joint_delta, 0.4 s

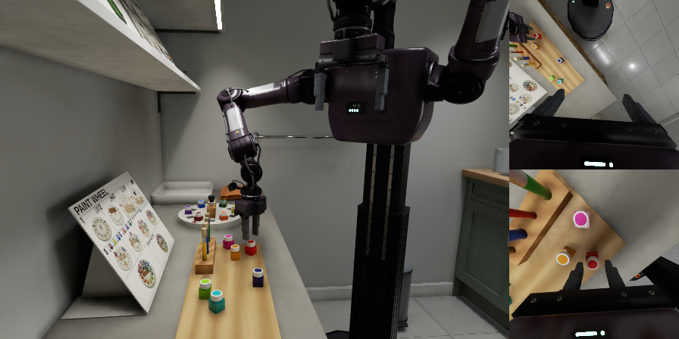R joints 71 65 -110 112 -58 -21 41, 345 -282 76, 0 0 -100, -100 -2 0, 40. L joints 141 16 -122 90 -75 48 157, 491 83 486, 0 0 -100, 0 100 0, 110. Torso joints 858. Base. Camera 1091 334 470, -77 -62 -18, -63 78 1

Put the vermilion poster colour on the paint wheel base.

R494487501491505497506500 L500500500499500500499500 B500500500
